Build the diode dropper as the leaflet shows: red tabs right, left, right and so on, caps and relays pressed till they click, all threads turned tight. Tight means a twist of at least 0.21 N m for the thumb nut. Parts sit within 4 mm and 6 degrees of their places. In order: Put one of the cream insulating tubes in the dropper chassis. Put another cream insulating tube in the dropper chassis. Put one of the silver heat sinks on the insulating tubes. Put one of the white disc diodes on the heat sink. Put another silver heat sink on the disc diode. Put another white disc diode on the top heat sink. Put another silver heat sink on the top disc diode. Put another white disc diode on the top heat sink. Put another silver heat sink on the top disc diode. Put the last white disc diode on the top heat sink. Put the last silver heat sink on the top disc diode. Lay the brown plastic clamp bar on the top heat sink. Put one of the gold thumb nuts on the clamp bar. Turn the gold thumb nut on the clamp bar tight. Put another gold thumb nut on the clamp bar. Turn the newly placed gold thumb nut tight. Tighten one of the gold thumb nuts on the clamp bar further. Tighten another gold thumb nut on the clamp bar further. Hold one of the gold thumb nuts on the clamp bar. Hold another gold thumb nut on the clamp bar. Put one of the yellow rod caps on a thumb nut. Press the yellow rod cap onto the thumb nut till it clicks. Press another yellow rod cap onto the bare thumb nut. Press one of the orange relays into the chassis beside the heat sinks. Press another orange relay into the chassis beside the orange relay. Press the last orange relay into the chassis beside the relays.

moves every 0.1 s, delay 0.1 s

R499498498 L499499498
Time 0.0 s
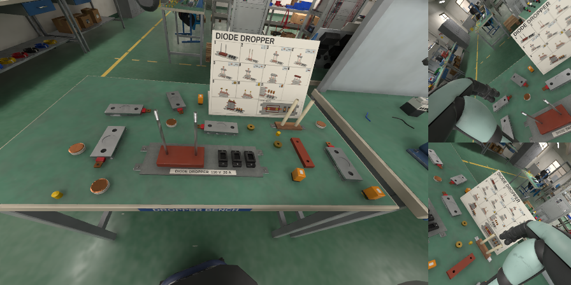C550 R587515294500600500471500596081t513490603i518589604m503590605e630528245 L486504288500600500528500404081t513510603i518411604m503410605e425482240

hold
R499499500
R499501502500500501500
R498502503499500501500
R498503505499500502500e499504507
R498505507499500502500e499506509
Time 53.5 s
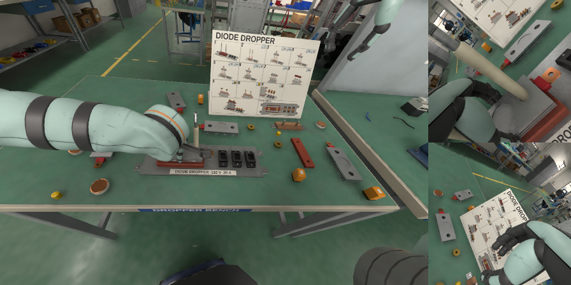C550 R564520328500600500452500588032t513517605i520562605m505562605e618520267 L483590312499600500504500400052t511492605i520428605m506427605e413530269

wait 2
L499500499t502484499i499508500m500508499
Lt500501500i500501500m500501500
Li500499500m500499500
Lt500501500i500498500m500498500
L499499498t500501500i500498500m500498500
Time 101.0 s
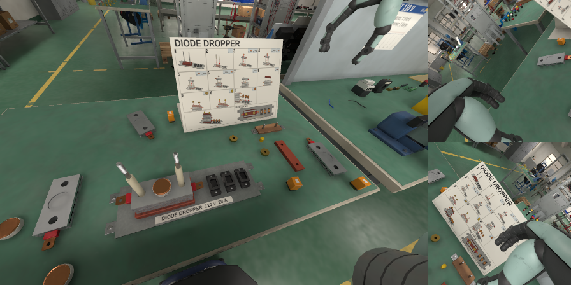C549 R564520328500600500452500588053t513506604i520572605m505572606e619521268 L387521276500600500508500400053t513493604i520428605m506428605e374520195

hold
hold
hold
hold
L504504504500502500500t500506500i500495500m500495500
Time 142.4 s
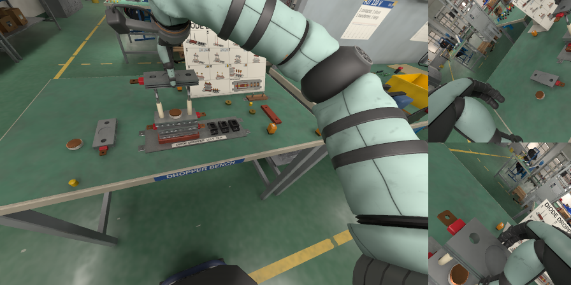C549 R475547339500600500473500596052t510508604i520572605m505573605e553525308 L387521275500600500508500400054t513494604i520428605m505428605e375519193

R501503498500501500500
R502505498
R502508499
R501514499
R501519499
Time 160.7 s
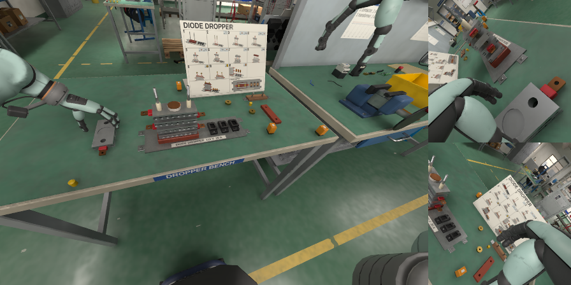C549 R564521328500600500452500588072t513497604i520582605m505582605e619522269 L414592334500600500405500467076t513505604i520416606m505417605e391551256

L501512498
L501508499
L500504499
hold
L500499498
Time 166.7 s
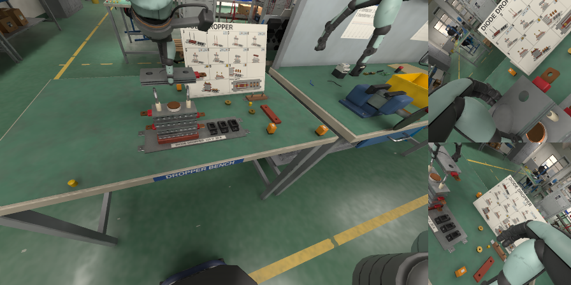C549 R564521328500600500452500588072t513497604i520582605m505582605e618522269 L475545339500600500529500404052t513493604i520429605m505429605e428503262

hold
hold
Lt501469494
hold
hold
hold
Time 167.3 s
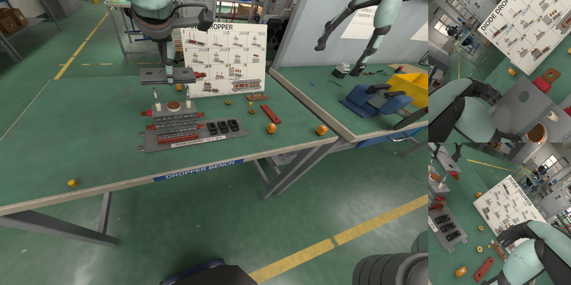C549 R564521328500600500452500588072t513497604i520582605m505582605e618522269 L475545339500600500529500404052t512493604i520429605m506429605e428503262

hold
hold
L500501498
L501504498500499500500
L501505498
L501505498500499500500
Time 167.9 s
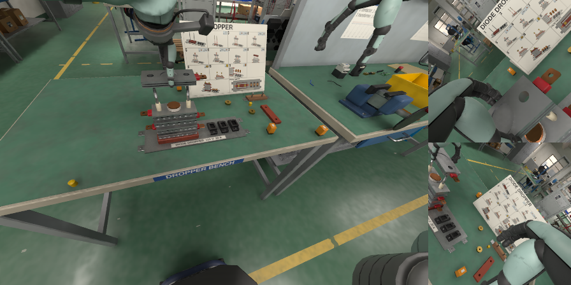C549 R564521328500600500452500588072t513497604i520582605m505582605e618522269 L475547339500600500529500404052t512493604i520429605m506429605e428503263

L500505498
L500504498
L499505498
L499507498
L499512498
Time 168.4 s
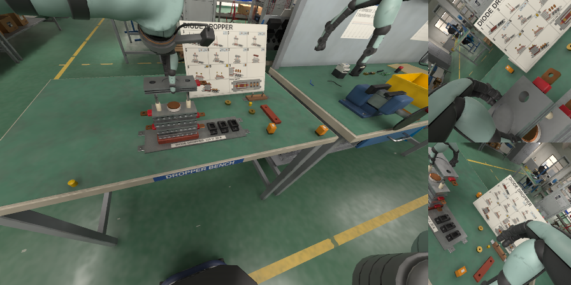C549 R564521328500600500452500588072t513497604i520582605m505582605e618522269 L475551339500600500530500405052t512493604i520429605m506429605e428504263

L500517498
L500517498
L500515498
L499512498
L499509498
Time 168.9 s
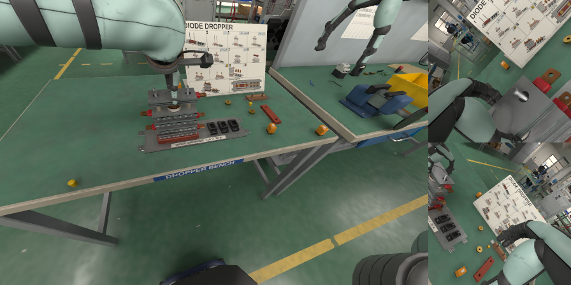C549 R564521328500600500452500588072t513497604i520582605m505582605e618522269 L476561339500600500530500405052t512493604i520429605m506429605e427508265

L499507498
L499505499
L499503499
hold
hold
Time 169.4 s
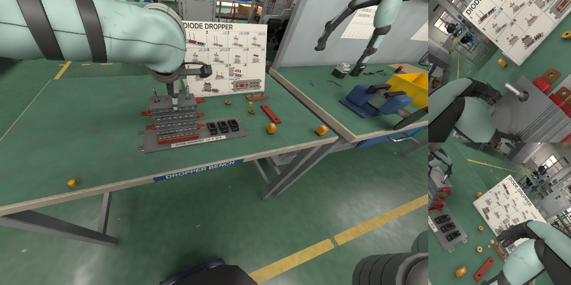C549 R564521328500600500452500588072t513497604i520582605m505582605e618522269 L475565339500600500530500405052t512493604i520429605m506428605e427510266

hold
R500501501500503500500t500503500i500497500m500498500 L499500498t503477497i499512499m500512498
R500505505500506500500t500509500i500492500m500492500 Lt501492500i500504500m500504500
R501509508500510500500t500507500i500495500m500496500 L500499499t500501500i500499500m500499500
R502513511500512500500t500508501i500496501m500496500 L500499499t499501500i500499500m500499500
R502516514501515500500t500501500i500498500m500498500 Lt500501500i500498500m500498500
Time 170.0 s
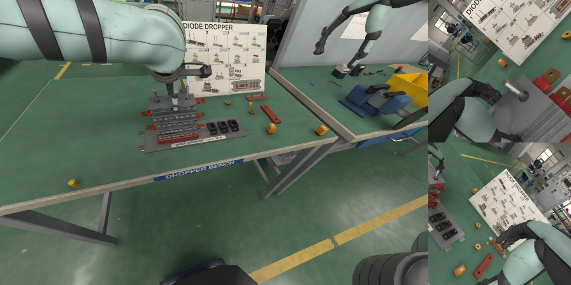C549 R564524331500600500460500592060t513503605i520576605m505577605e618523269 L475565339500600500530500405054t512495604i520428605m506428605e427510266

R503517516501517500500t500504500i500496500m500495500 L499497498t500502500i500498500m500498500
R502518516500518500500t500502500i500498500m500495500 L499489498t500506500i500494500m500494500
R502519516500518500500t500503500i500497500m500495500 L499480498t501509500i500490500m500490500
R502519516501518499500t500510499i500495500m500495499 L496471497t501507500i500493500m500493500
R503519516501518499500t500500499i500500499m500499500 L492464493t501503500m499497500e498485490
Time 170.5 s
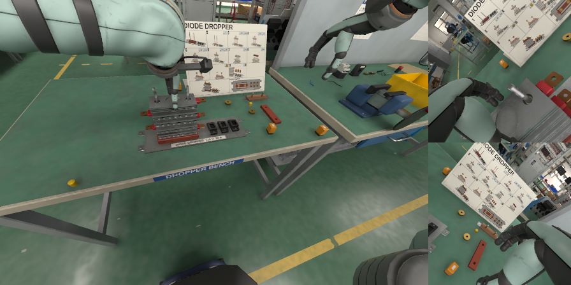C549 R566534340500600499491501600052t513508605i520572606m505571605e617524272 L475561339500600500530500405067t512501605i521421606m506421605e427508265

R502518516501518500500t500503500i500498500m500497500 L481463485500501499500t500499500
R502518516501518500500t500496500i500501500m500501500 L470466477500502500500
R502519516500518499500 L462474471500503500500t500499500
R502519517500518499500 L458481469499503500500
R502519517501518500500 L456485468499503500500
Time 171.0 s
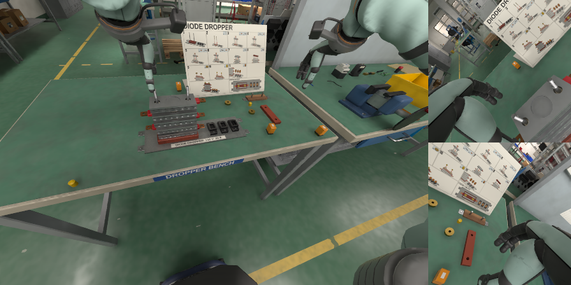C549 R568546350500600500526500597047t513510604i520570606m505569605e614528279 L463544330500600501527501404073t512503605i521418605m505418605e415500255

R503519517501518500500 L457486468499503500500
R503518516501518500500 L457486467499503500500
R503518516501518499500 L456487467499503501500
R502519517500518499500 L456487467499503501500
R502519517500518500500 L456486467499503500500
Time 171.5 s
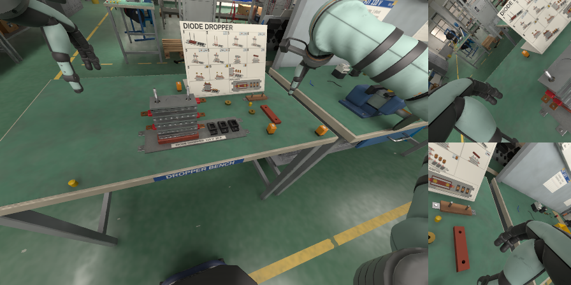C549 R570558360500600500557500582049t513509604i520570606m505570605e608532288 L440536313500600501522501402073t512503605i521418605m505418605e393501235

R503519517501518500500 L456487468499503500500
R503519517501518499500 L456487467499503500500
R503519516500518499500 L456486467499503500500
R503519516500518500500 L456486468499503501500
R503519516501517500500 L457486468499503501500
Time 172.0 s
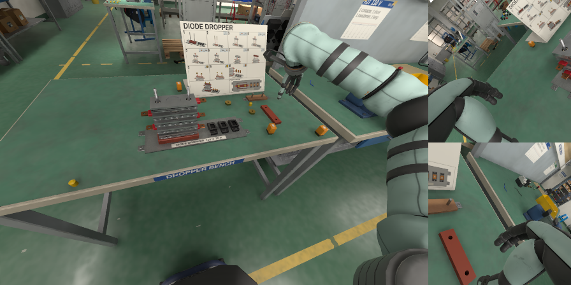C549 R572569370500600499582500557049t513509604i520570606m505570605e598536297 L416530296501600501516501401073t512503605i521418605m505418605e380509213

R503519515501516500500 L457486468499503500500
R502520513501514500500 L458487468499503500500
R502521510501511499500 L461488470499503501500
R501519505501506500500 L468489476499502501500
R501515501500502500500 L477492482499502500500
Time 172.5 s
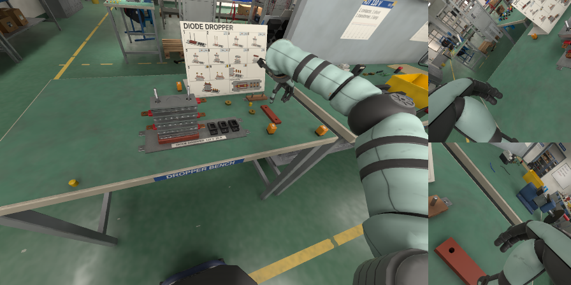C549 R574581379500600500595500531049t513509604i520570606m505570605e587542305 L393523280501600501509501400073t512503605i521418605m505418605e375518196

R501508499 L488495490
L497497496500500501500
hold
hold
hold
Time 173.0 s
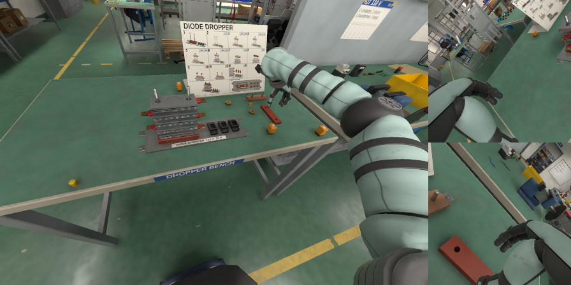C549 R574586379500600500596500530049t513509604i520570606m505570605e586544305 L387521275500600500508500400073t512503605i521418605m505418605e375519193

hold
R500498499 L501499500
R499498499
hold
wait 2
R500504498
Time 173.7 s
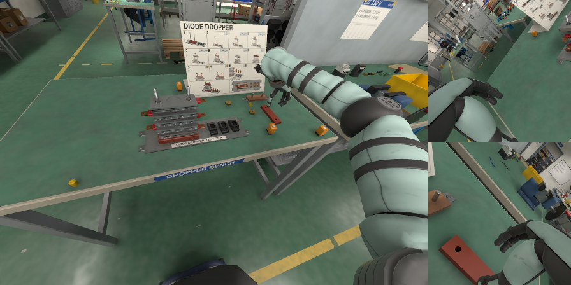C549 R573586379500600500595500530049t513509604i520570606m505570605e586544305 L387521276500600500508500400073t512503605i521418605m505418605e375519193

R500510498
R500517499501501501500 L501498499
R500521499
R501519499
R501514498
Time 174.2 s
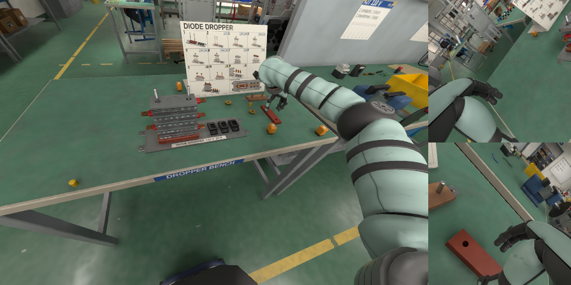C549 R573593379500600500596500529049t513509604i520570606m505570605e586547305 L387521276500600500508500400073t512503605i521418605m505418605e375519193

R500508498
R500503499
hold
hold
hold
Rt500506500i500495500m500495500
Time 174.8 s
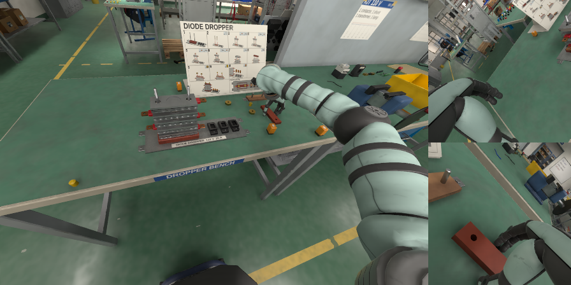C549 R573598379500600500596500529049t513509604i520570606m505570605e586549305 L387521276500600500508500400073t512503605i521418605m505418605e375519193

hold
hold
Rt500504500i500495500m500495500
Rt500504500i500495500m500495500
Ri500495500m500495500
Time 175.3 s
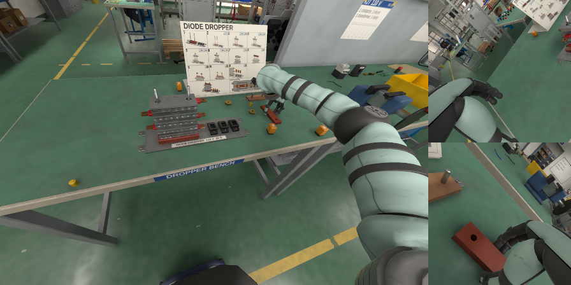C549 R573598379500600500596500529036t513515604i520564606m505564605e586549305 L387521276500600500508500400073t512503605i521418605m505418605e375519193

Rt500504500i500494500m500495500
Rt500504500i500494500m500495500
Rt500499500i500494500m501500500
Rt500507499i500497499m500498499
Rt501515497i499494498m500495498
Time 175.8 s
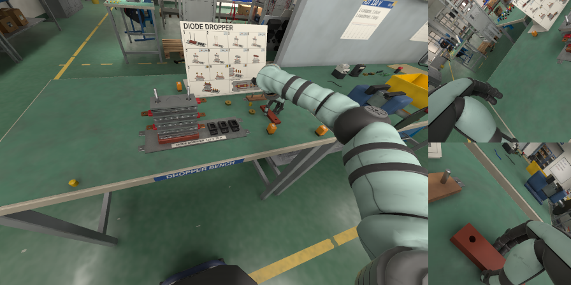C549 R573598380500600501596500529030t513516605i520558606m506559605e586549305 L387521276500600500508500400073t512503605i521418605m505418605e375519193

Rt502523494i499492497m499491497
Rt502520494i499491497
R501498498t502520494i499489497m499490497
R501495498
R500489499
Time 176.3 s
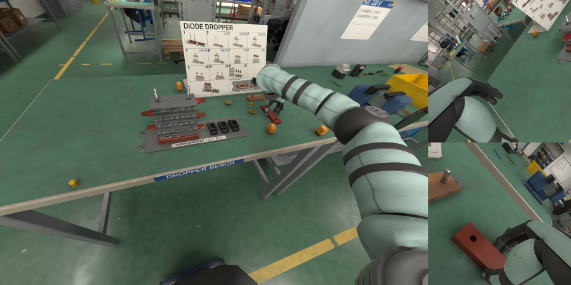C549 R573598379500600500596500529027t513519604i520559605m505559605e586549305 L387521276500600500508500400073t512503605i521418605m505418605e375519193

R497480498500499500500
R493473495500497500500
R485469491500493500500
R474467488500488500500
R467468485500484500500
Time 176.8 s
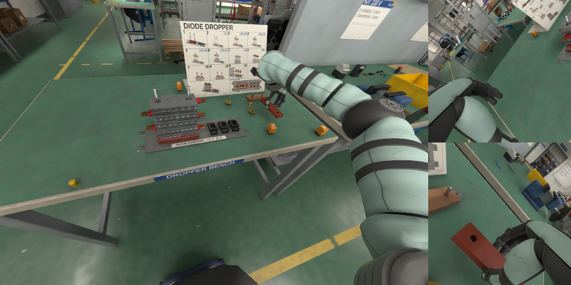C549 R568586377500600501593500537027t513519604i521558605m505559605e587544305 L387521275500600500508500400073t512503605i521418605m505418605e375519193

R463470483500483500500
R461471483499482500500
R461472483499482500500
R461472483500482500500
R461471483500482500500
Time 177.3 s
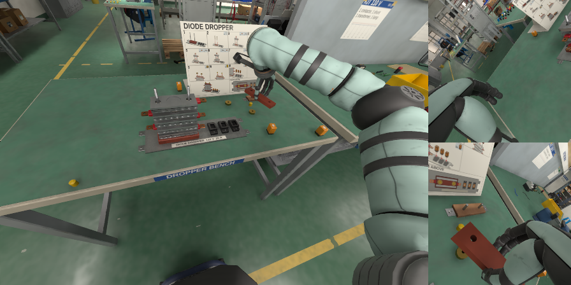C549 R547570369500600501576499565027t513519604i521558605m505559605e587537304 L387521276500600500508500400073t512503605i521418605m505418605e375519193

R461472482499482501500
R461472482499482501500
R462472483500482500500
R462472483500482500500
R462472483499482500500
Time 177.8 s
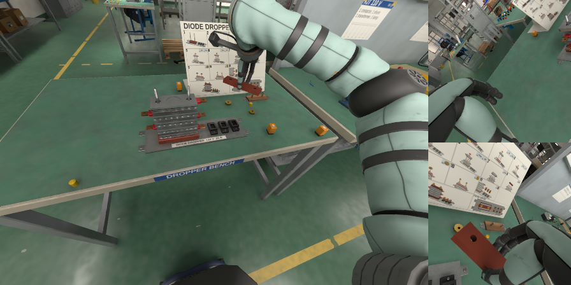C549 R525556360500600501549499587027t513519604i521558605m505559605e580530305 L387521276500600500508500400073t512503605i521418605m505418605e375519193

R462473483499482500500
R462476483500483501500
R462480483500483501500e475500505
R463484483500482500500e475503505
R463489483500482500500e477505504
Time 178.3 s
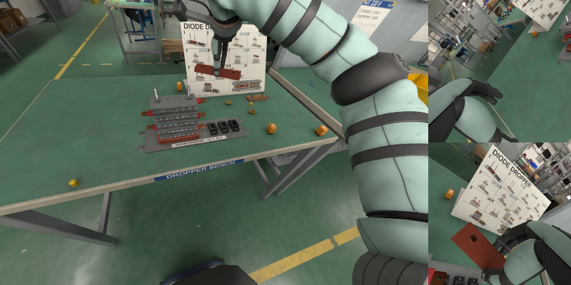C549 R504543351501600500517500599027t513519604i521558605m505559605e568526307 L387521276500600500508500400073t512503605i521418605m505418605e375519193

R463493483500483501500e476507504
R465496484500483501500e475509504
R468499485500484501500
R472500486500486501500
R476501488500488500500
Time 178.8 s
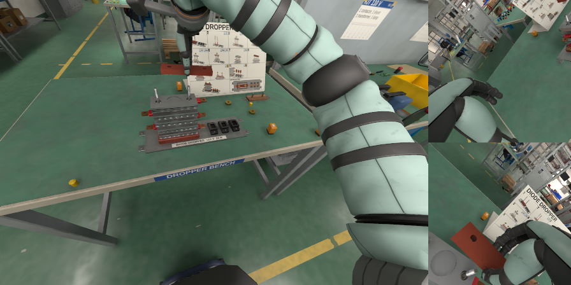C549 R484541343500600500485500599027t513519604i521558605m505559605e556528309 L387521275500600500508500400073t512503605i521418605m505418605e375519193

R480502490500490500500
R486504493500493501500
R493507496500496501500
R498506497
hold
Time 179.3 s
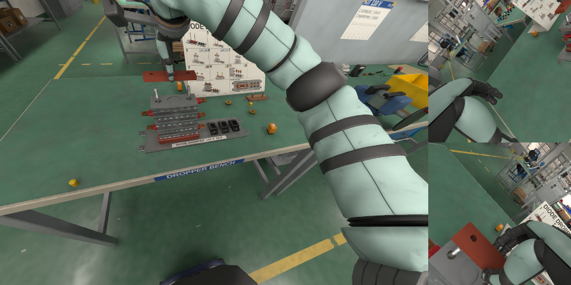C549 R475545339500600500472500596027t513519604i521558605m505559605e550532310 L387521276500600500508500400073t512503605i521418605m505418605e375519193

hold
hold
Ri498488497m500490496
hold
R503499500
hold
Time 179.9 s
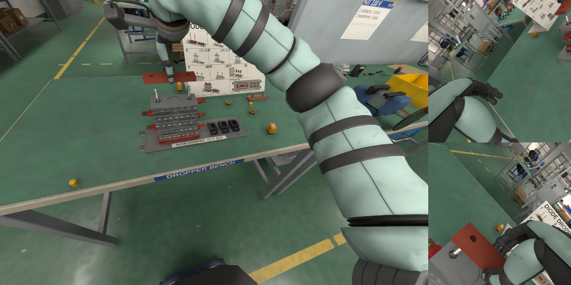C549 R475545339500600500472500596027t513519604i520558605m505558605e550532310 L387521275500600500508500400073t512503605i521418605m505418605e375519193

hold
hold
Rt503520494i498489497m500490497
hold
hold
hold
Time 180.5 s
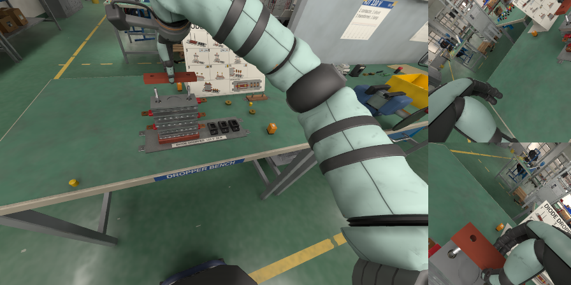C549 R475545339500600500472500596027t514519604i519558605m506558605e550533310 L387521275500600500508500400073t512503605i521418605m505418605e375519193

Rm499491497
Rt501521494
hold
hold
hold
R502500499500499500500
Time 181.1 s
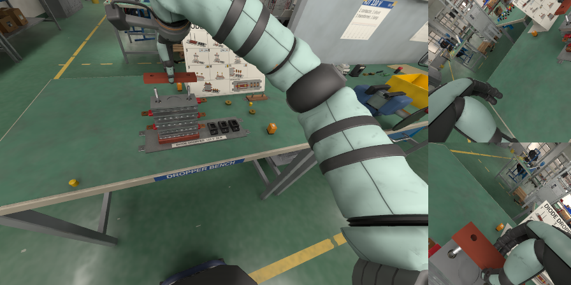C549 R475545339500600500472500596027t514519604i519558605m505558605e550533310 L387521275500600500508500400073t512503605i521418605m505418605e375519193

R501503499500498500500
R501504500500498500500
R501504500500498500500
R502504499
R502504499500499500500
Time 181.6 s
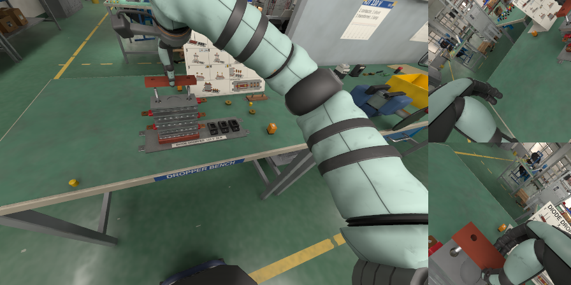C549 R475548340500600500469500595027t514519604i519558605m505558605e550535310 L387521275500600500508500400073t512503605i521418605m505418605e375519193

R501505499
R501507499
R502506499e498510501
R502502499
R501500499
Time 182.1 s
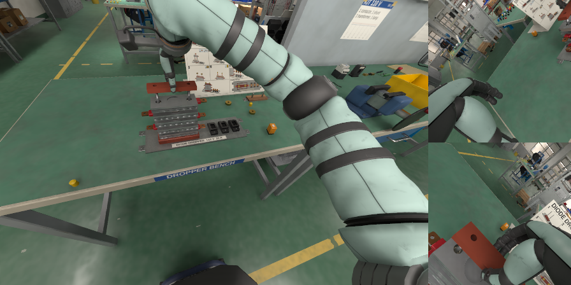C549 R475552340500600500468500595027t514519604i519558605m505558605e551538311 L387521276500600500508500400073t512503605i521418605m505418605e375519193

hold
hold
hold
R502503499
R502509499
R502512499
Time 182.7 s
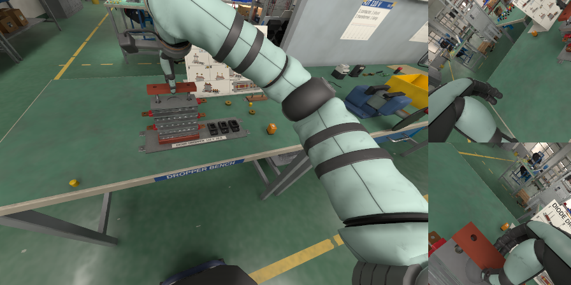C549 R475553340500600500468500595027t514519604i519558605m505558605e551539311 L387521276500600500508500400073t512503605i521418605m505418605e375519193

R501513499
R501511499
R501508499
R502505499
R502502499
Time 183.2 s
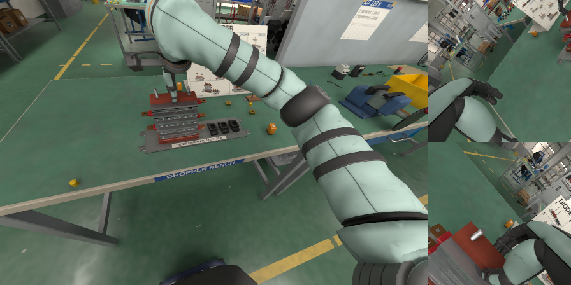C549 R475560340501600500468500595027t514519604i519558605m505558605e552544311 L387521276500600500508500400073t512503605i521418605m505418605e375519193

hold
R501499499
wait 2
Rt502516496i499491498m500493498
Rt501505499i500497499m500498499
Rt500499500i500501500m500501500
Rt500499500i500501500m500501500
Rt500499500i500502500m500502500
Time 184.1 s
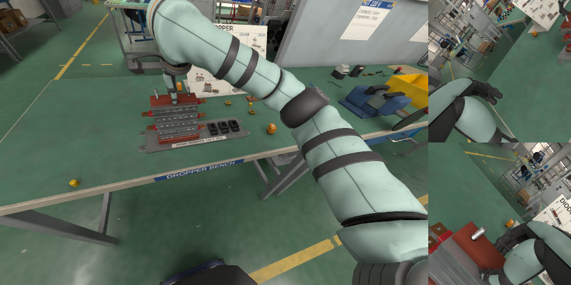C549 R475561340500600500468500595029t514517604i519559605m505559605e552544312 L387521276500600500508500400073t512503605i521418605m505418605e375519193

Rt500498500i500503500m500502500
Rt500495500i500506500m500506500
Rt499491500i500510500m500508500
Rt499491500i500510500
Rt499493500i501508500
Rt500499500i501502500
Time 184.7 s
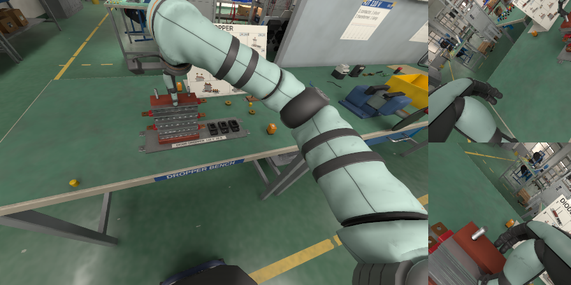C549 R475561340500600500468500595047t513509604i519570605m505567605e552544311 L387521276500600500508500400073t512503605i521418605m505418605e375519193

Rt500502500i501498500m500502500
Ri500497500m500502501
Rm500501500
hold
Rm500499500
R502497499
R502491499
R502484499
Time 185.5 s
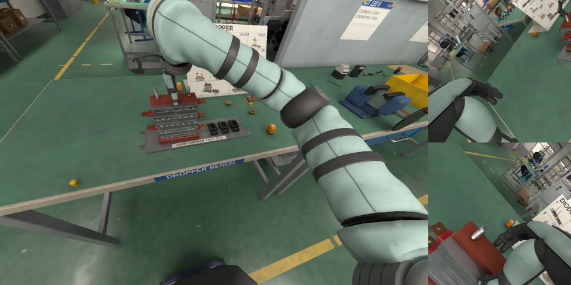C549 R475560340500600500468500595047t513509604i520569605m505569605e552544311 L387521276500600500508500400073t512503605i521418605m505418605e375519193

R506475501
R513471503
R528475508
R541482514e528500500
R548492518500501500500e532509500
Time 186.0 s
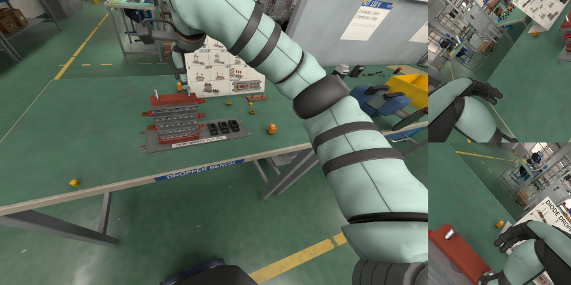C549 R484548343500600500468500595047t513509604i520569605m505569605e557537311 L387522276500600500508500400073t512503605i521418605m505418605e375519193

R549500520
R544507525500501500500
R538513529
R531520534
R525525537
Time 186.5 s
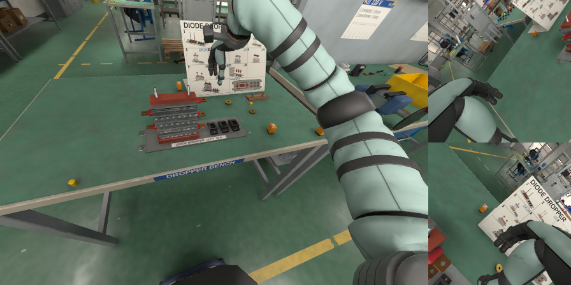C549 R507552357500600500469500595047t513509604i520569605m505569605e574543309 L387521275500600500508500400073t512503605i521418605m505418605e375519193

R521528538501501500500
R519530539
R518530538501501500500
R518529537
R517528536501501500500
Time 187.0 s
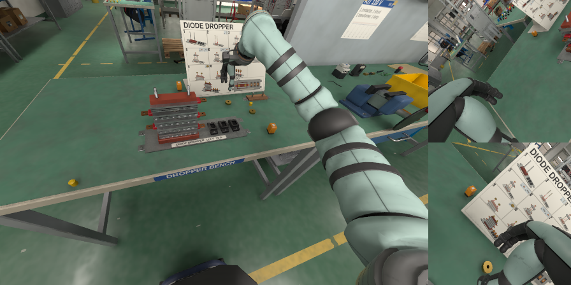C549 R518568378500600499470501595047t513509604i520569605m505569605e575554309 L387521275500600500508500400073t512503605i521418605m505418605e375519193

R515528533
R512526527
R509524520
R505520510
R502515503
